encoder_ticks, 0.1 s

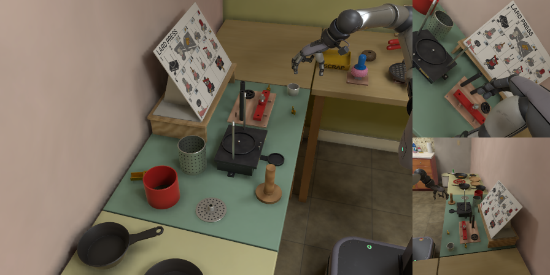R joints 154 66 58 123 95 78 -126, 429 -179 261, 0 0 -100, 100 -1 0, 69, tips 13 -2 105, 20 78 106, 5 81 105, -9 33 56. Torso joints 676. Base. Camera 388 984 943, 26 -72 -65, -95 -30 -5
3805,2794,2703,3444,3134,2938,612,69,13,-2,105,20,78,106,5,81,105,-9,33,56,676,0,0,2048

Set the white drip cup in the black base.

3778,2890,2676,3437,3062,2941,549,64,13,0,104,20,77,105,6,79,105,-9,33,56,676,0,0,2048
